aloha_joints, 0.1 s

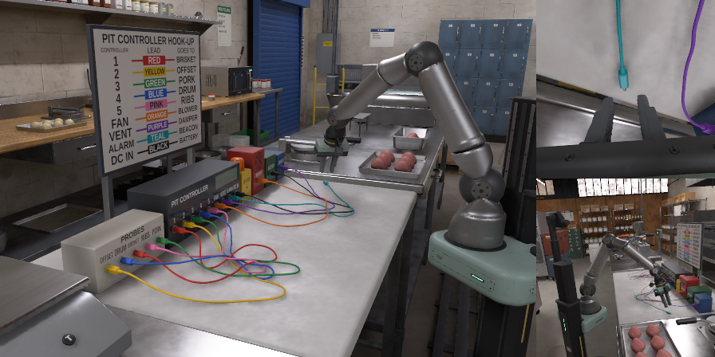R joints 47 23 -23 107 -9 31 42, 219 -532 62, -8 -42 -91, 98 -21 1, 27. Torso joints 431. Camera 1083 930 478, -38 -89 -26, -92 39 1
[0.818, 0.410, -0.410, 1.861, -0.159, 0.540, 0.737, 0.24, 0.431]

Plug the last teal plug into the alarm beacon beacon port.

[0.816, 0.434, -0.412, 1.863, -0.155, 0.520, 0.749, 0.24, 0.431]
